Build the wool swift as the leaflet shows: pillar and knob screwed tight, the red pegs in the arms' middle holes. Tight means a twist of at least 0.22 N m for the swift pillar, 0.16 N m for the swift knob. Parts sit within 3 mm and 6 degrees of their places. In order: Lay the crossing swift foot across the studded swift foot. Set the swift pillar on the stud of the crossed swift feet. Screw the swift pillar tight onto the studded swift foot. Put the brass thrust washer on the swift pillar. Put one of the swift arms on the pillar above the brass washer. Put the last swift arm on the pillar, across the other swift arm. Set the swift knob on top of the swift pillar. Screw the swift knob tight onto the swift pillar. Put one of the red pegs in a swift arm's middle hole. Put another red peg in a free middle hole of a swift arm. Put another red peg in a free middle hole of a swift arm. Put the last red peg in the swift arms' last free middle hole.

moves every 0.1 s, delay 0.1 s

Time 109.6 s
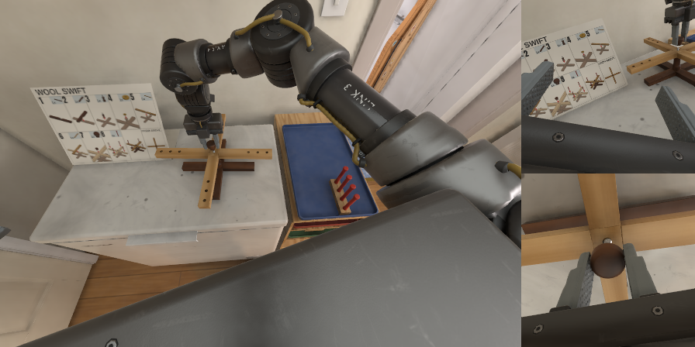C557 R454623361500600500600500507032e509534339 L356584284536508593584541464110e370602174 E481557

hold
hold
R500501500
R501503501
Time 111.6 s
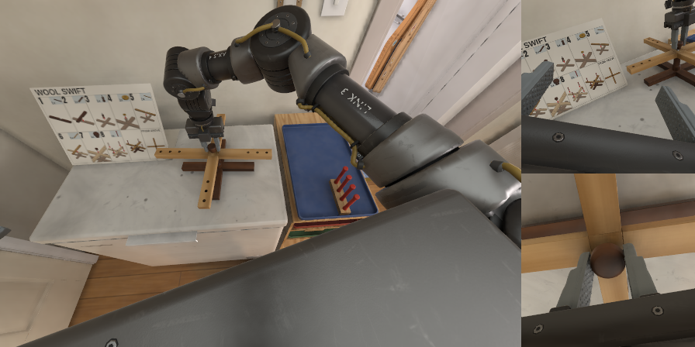C557 R454626361500600500600500507032e508537339 L356584284536508593584541464110e370602174 E481557

hold
hold
R501501500500522500507
R500501500500545500500e499506500
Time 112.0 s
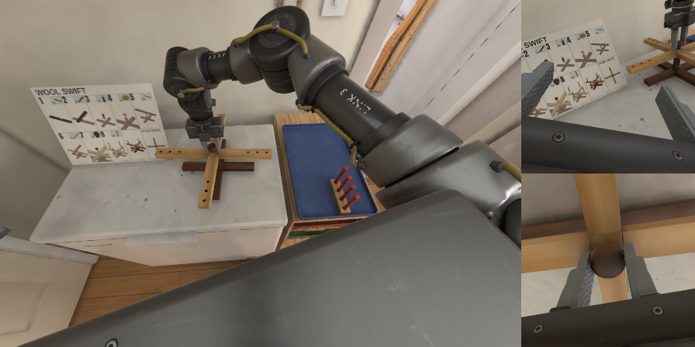C557 R454626361500600500600500507032e508537339 L356584284536508593584541464110e370602174 E481557

R500501500500553500500
R501501500500555500500e501503501
R501501500499555500500e500499500
R501501500499554500500e500499500
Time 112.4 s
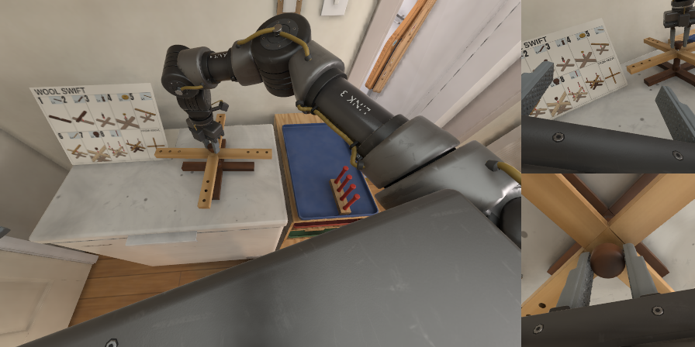C557 R454626361500600501579501439033e509539340 L356584284536508593584541464110e370602174 E481557

R501501500500554500500e500500500
R501501500500554500500e500500500
R501501500500554500500e500500500
R501501500500554500500e501502501
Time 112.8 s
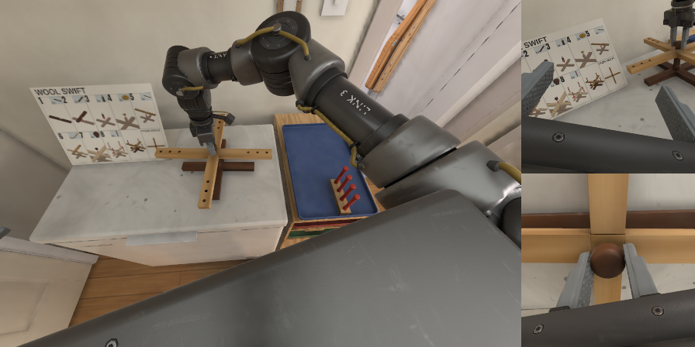C557 R453626361499600500512501401033e508538340 L356584284536508593584541464110e370602174 E481557

R501501499500554500500e501502501
R501501499500554500500e500500500
R501501499500554500500e501502501
R501501499499550501500
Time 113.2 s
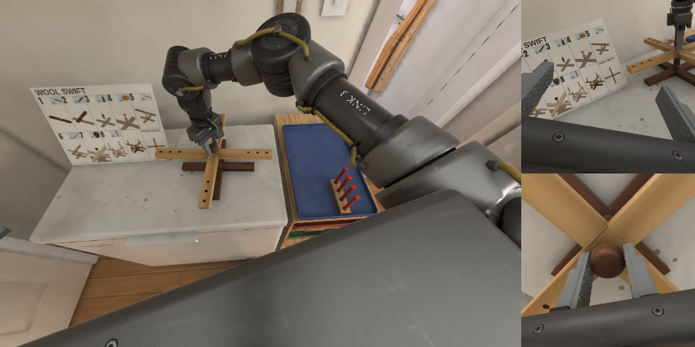C557 R453626361500600501436501423033e508539340 L356584284536508593584541464110e370602174 E481557

R501501499499532501500
R501501499499512500500
hold
hold
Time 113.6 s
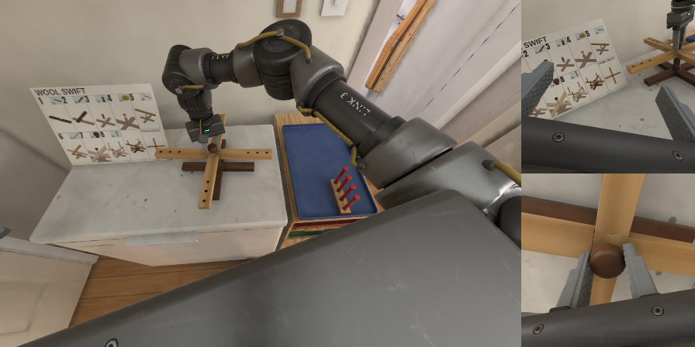C557 R453627361499600501408500461033e509541340 L356584284536508593584541464110e370602174 E481557

R501501499500475500514
R501501499500450500508e499487498
R501501499500440499500
R501501499500439499500
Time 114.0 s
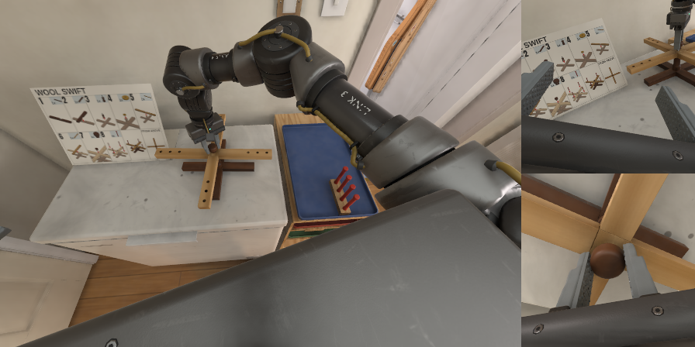C557 R453627361499600501426500433033e509538340 L356584284536508593584541464110e370602174 E481557

R499499500500439500500
R500499500500440500500
R501499500501440500500
R501500500501441500500e498495498
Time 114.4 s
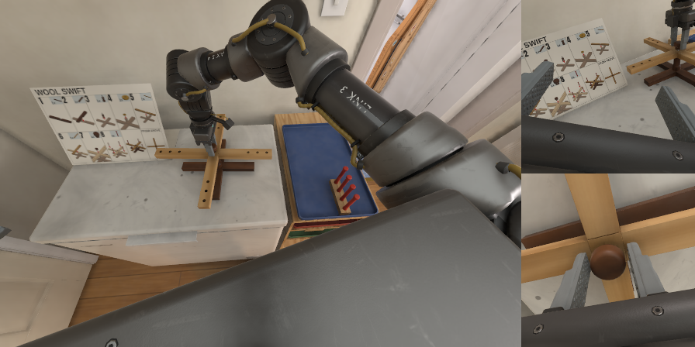C557 R454627361499600500508500400041e507533338 L356584284536508593584541464110e370602174 E481557

R500500500500441499500e498502499
R500500500500440499500e499503500
R500500500500440500500e499501500
R500500500500440500500e500500500
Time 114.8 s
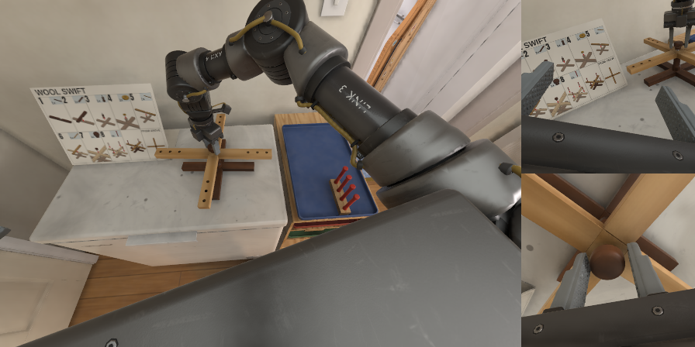C557 R454627361500600500582500443041e507532338 L356584284536508593584541464110e370602174 E481557

R501500500500440500500e500500500
R500500500500440500500e500501500
R500500500500440500500e500500500
R500500500500441500500e500499500
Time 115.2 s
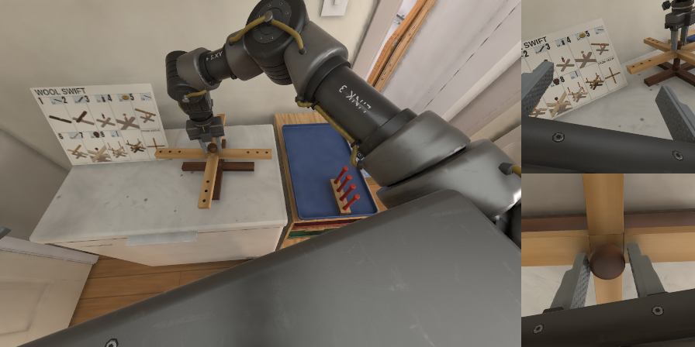C557 R454627361500600500596500529041e507532338 L356584284536508593584541464110e370602174 E481557

R500499500501440500500e500499500
R501500500501439500500e500499500
R501500500500440499500e501499500
R500500500500440499500e499502500
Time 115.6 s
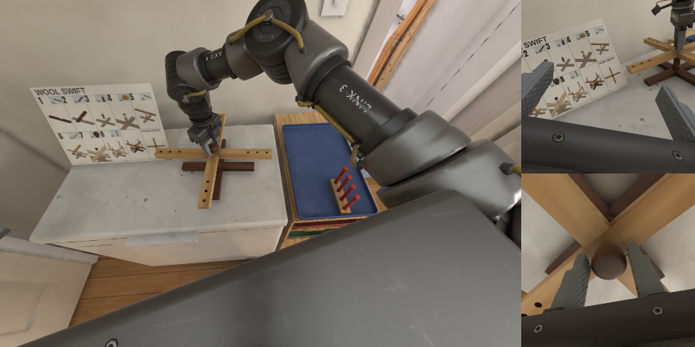C557 R454627361500600501538499593041e507531338 L356584284536508593584541464110e370602174 E481557

R500500500500441499500e500501500
R500500500500440500500e501501501
R500500500500440500500e500499500
R501500500500441500500e499496499
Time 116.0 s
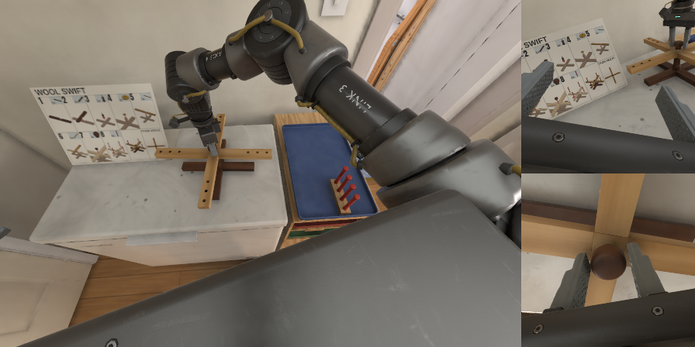C557 R454627361500600501452499587041e507532338 L356584284536508593584541464110e370602174 E481557

R500500500500440499500
R500499500500443499500
R500499500500465500500
hold
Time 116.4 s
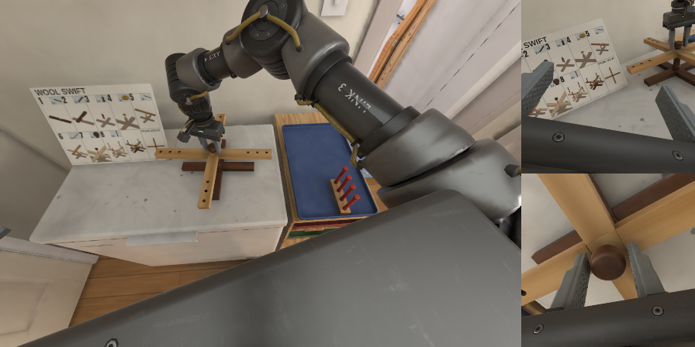C557 R453627361500600501402500519041e505528336 L356584284536508593584541464110e370602174 E481557

hold
R501500500500500500500
R500500500
hold
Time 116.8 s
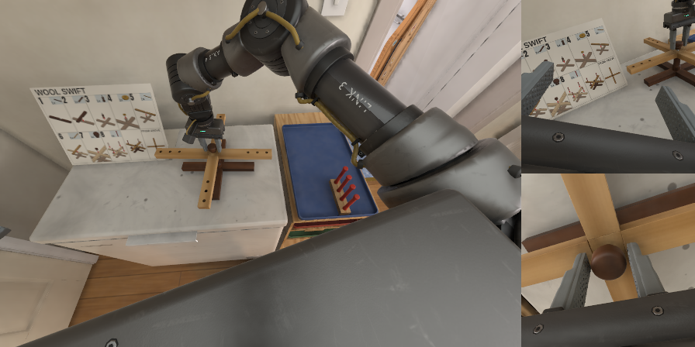C557 R454627361500600501400500508041e505527336 L356584284536508593584541464110e370602174 E481557

R500500500500504500489
R501500500500523500500
R501500500500544501500
R500500500500554501500
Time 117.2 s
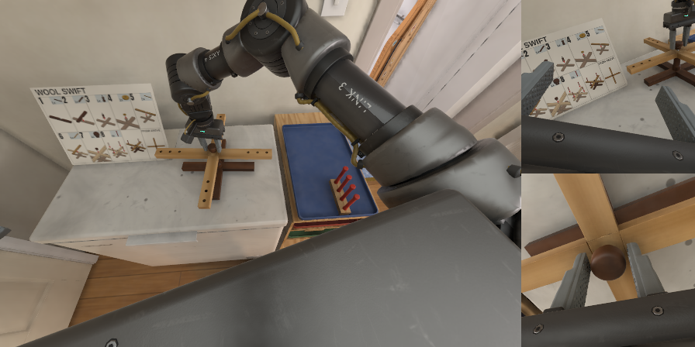C557 R454627361500600501403500522034e506528336 L356584284536508593584541464110e370602174 E481557

R500500500500556500500
R501500500500555500500
R501500500500555501496
R501500500500556501500
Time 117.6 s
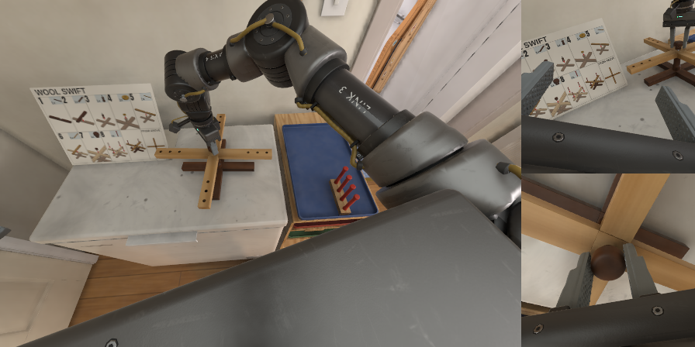C557 R454627361500600501449499586033e507534338 L356584284536508593584541464110e370602174 E481557

R501500500500555500500
R501500500500555500500e500507501
R501500499500555500500e500500500
R501500499500555501500e499499499
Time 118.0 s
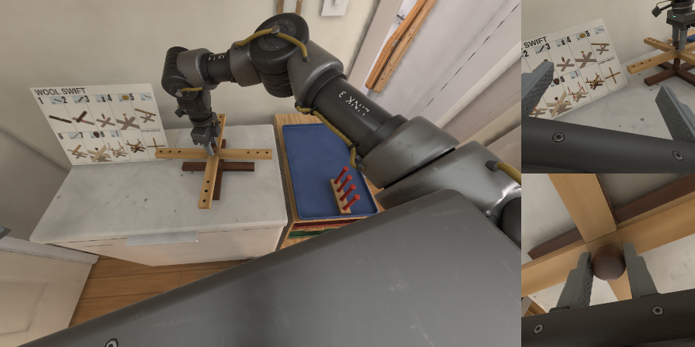C557 R454627361500600501529499596033e508539339 L356584284536508593584541464110e370602174 E481557

R501500499500555500500e500500500
R501500499500555500500e501501501
R501500499500556500500e500499500
R501500499500556501500e500500500
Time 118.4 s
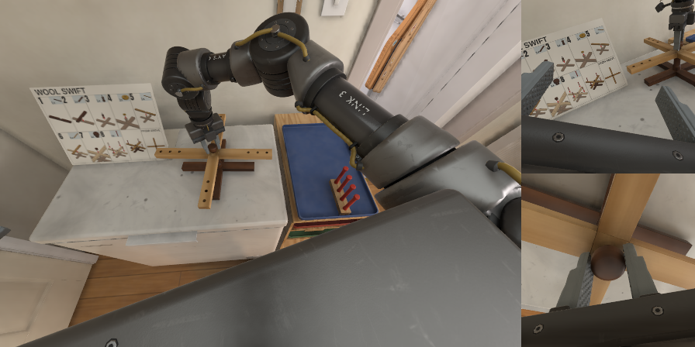C557 R454627361500600501590499544033e508539339 L356584284536508593584541464110e370602174 E481557

R500500499500556501500e500501500
R500500499500556501500e500501500
R500500499500556501500e502500501
R500500499499555501500e502499501
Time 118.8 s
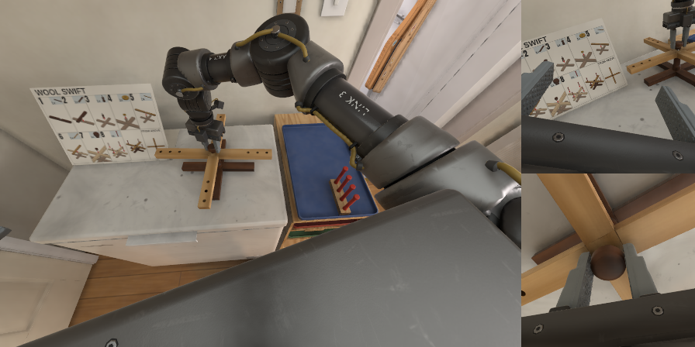C557 R454627361500600501593500462033e508539339 L356584284536508593584541464110e370602174 E481557

R500500499499556501500
R500500499500556500500e501502501
R500500499500555500500e500498500
R500500499500555500500e500498500
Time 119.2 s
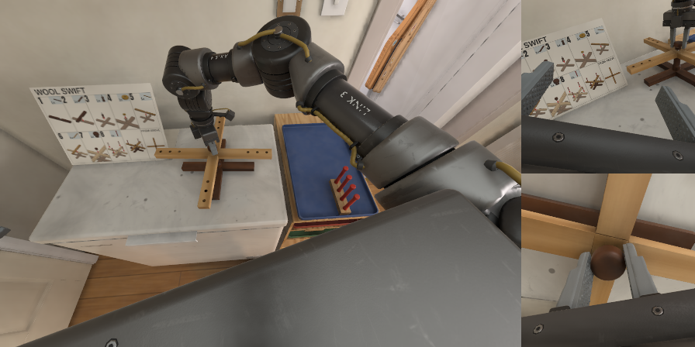C557 R454627361500600500535501406033e509539340 L356584284536508593584541464110e370602174 E481557

R500500499500556501500e500501500
R500500500500555501500e500501500
R500500500500555501500e499499499
R500500500500556501500
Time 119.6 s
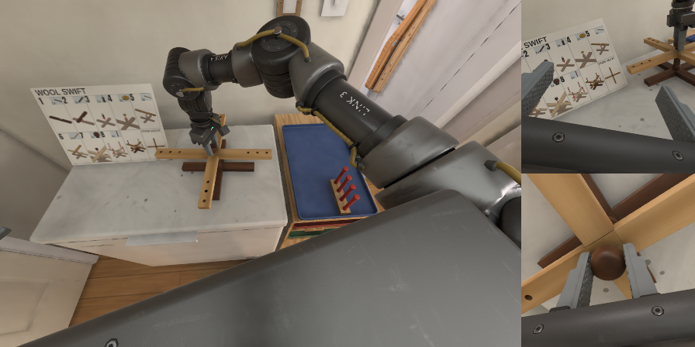C557 R454627361500600501455501411033e509540340 L356584284536508593584541464110e370602174 E481557

R500500500500553501500
R500500500499532500500
R500500500499512500500
hold
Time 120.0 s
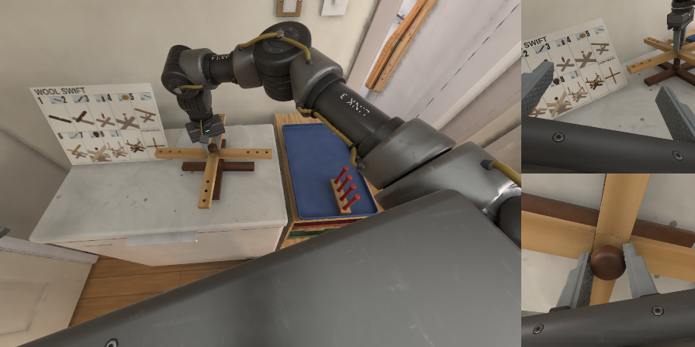C557 R454627361500600501409500459033e509542340 L356584284536508593584541464110e370602174 E481557

hold
R500500500500475500514e501490500
R500500500500450500508
R500500500500440500500
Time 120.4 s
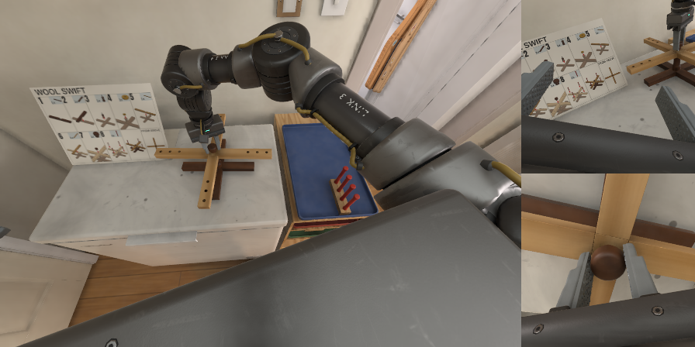C557 R454627361500600500414500449033e508540340 L356584284536508593584541464110e370602174 E481557

R500500500500440500500
R500500500500440500500e498483496
R500499500500440500500
R501499500500440500500e498490497
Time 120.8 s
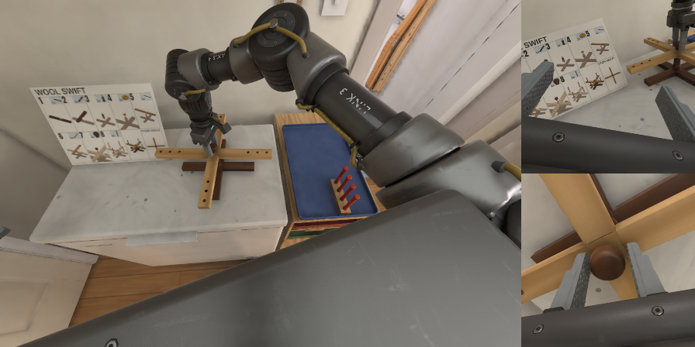C557 R454627361500600500485500401041e508535339 L356584284536508593584541464110e370602174 E481557

R501500500500440500500e499497499
R500500500500441500500e500500500
R500500501501441500500e500500500
R500500501501440500500e500500500
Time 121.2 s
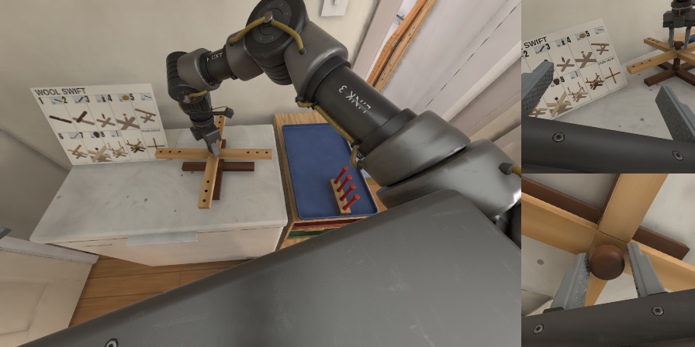C557 R454627361500600500568500427041e507532338 L356584284536508593584541464110e370602174 E481557

R500499500500440499500e499500499
R500500499500440499500e499500499
R500500500500440500500e500500500
R501500500500440500500e501501501
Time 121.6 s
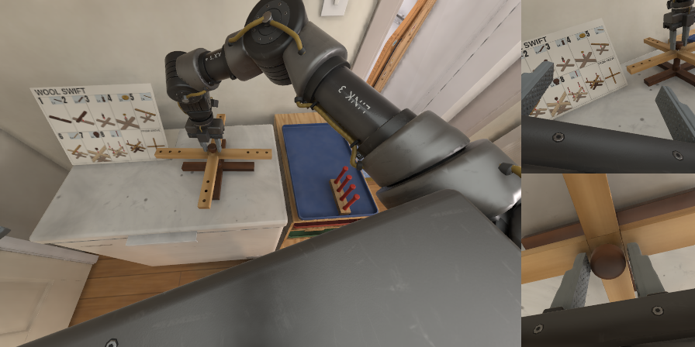C557 R454627361500600500600500506041e506532337 L356584284536508593584541464110e370602174 E481557

R501500500500440500500e501501501
R500500500500440500500e499501500
R500500500500441500500e500499500
R500500500500440500500e500500500
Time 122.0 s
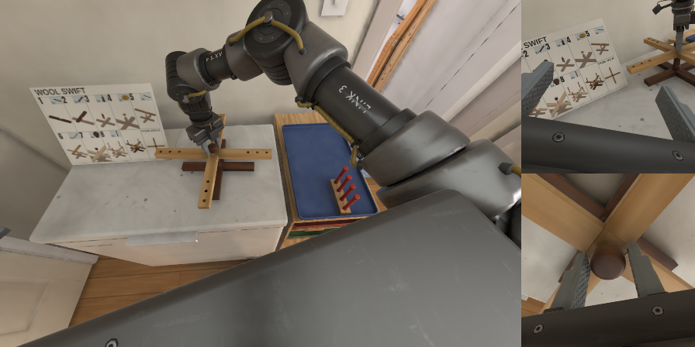C557 R454627361500600501557499582041e507532338 L356584284536508593584541464110e370602174 E481557

R500500500500441499500e500501500
R500499500500441499500e500501500
R500500500500440500500e500499500
R501500500500439500500e501497500
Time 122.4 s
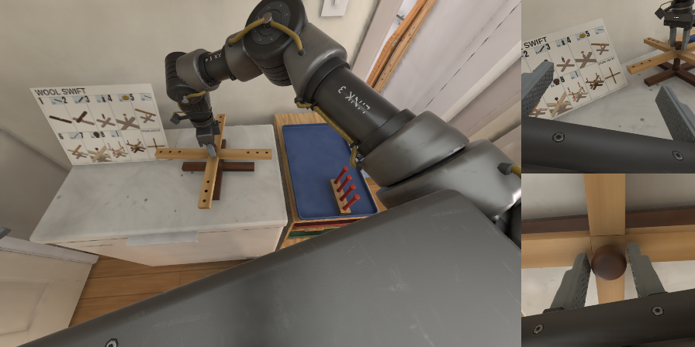C557 R454627361500600501473499596041e506532337 L356584284536508593584541464110e370602174 E481557

R501499500500440500500
R500500500500440500500
R500500500500445500500
R500500499500466499500
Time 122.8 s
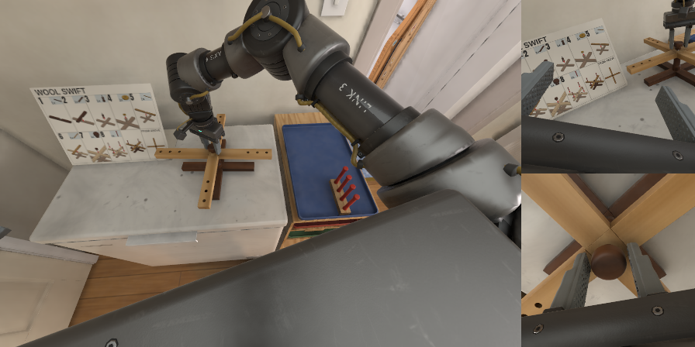C557 R454627361500600501408499538041e506529336 L356584284536508593584541464110e370602174 E481557

R500499500500488500500
R500500500500498500500
R501500501
hold
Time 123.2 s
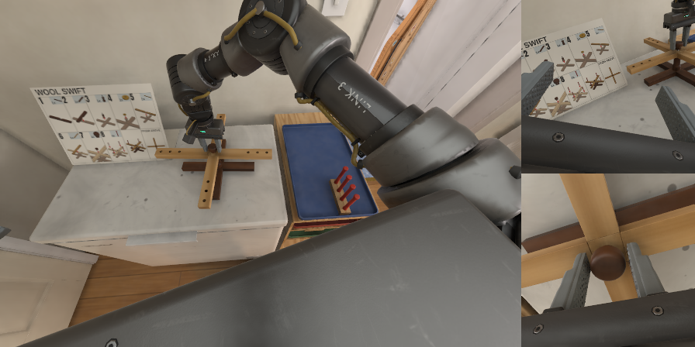C557 R454627361500600501400500508041e505527335 L356584284536508593584541464110e370602174 E481557

hold
hold
R500500500500523501489
R500500500500546501500
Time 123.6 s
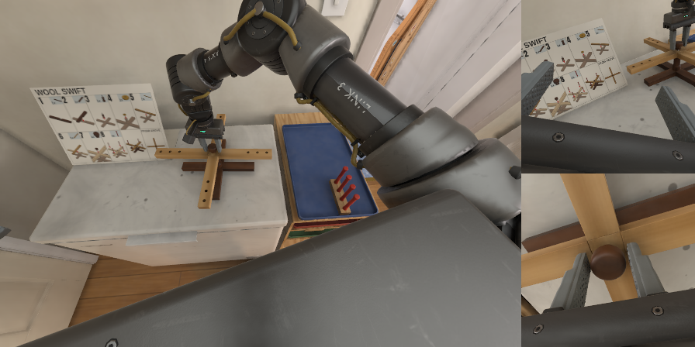C557 R454627361500600501401500512041e505527335 L356584284536508593584541464110e370602174 E481557

R501500500500555500500
R501500500500556500500
R501500500500556500500
R501500500500555500496
